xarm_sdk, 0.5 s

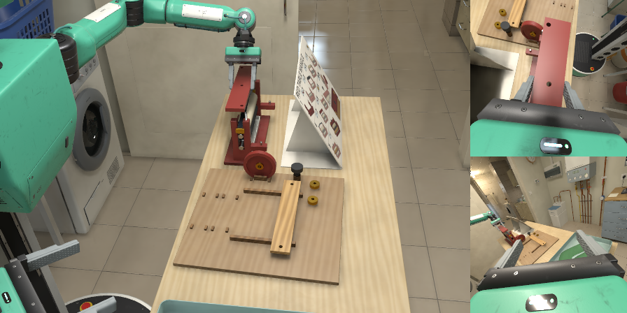R 430 -425 446, 69 71 -16, 70 -70 -11, 110. L 504 552 212, -1 -59 -81, -100 2 0, 58. Base. Camera 737 -846 984, -15 79 -60, 99 14 -7
right.set_servo_cartesian([430.0, -425.5, 445.8, -145.5, -78.5, 10.9])
right.set_gripper_position(850)
left.set_servo_cartesian([504.3, 552.3, 211.8, 179.8, -35.9, -91.0])
left.set_gripper_position(447)
base.move(0.0, 0.0, 0.0)

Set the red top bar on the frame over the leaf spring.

right.set_servo_cartesian([429.6, -425.5, 445.9, -145.3, -78.6, 10.7])
left.set_servo_cartesian([512.7, 551.3, 209.4, 179.8, -36.1, -91.0])
left.set_gripper_position(353)
base.move(0.0, -0.2, 0.0)
